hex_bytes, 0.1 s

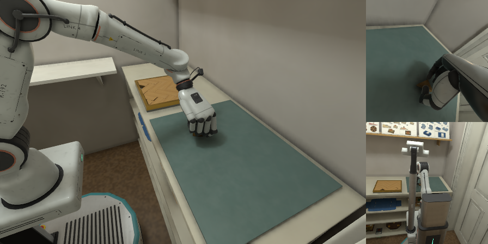R 73 465 530, 0 100 0, 60 0 -80, 11, tips 25 43 154, 25 88 155, 9 61 102, -14 57 91, -30 56 82. Base. Camera 1326, 0 61 79, 100 0 0

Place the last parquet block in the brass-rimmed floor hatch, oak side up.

8018007CD800800800FFF80080080080080080080080E7FA8008008008018017EF800800800
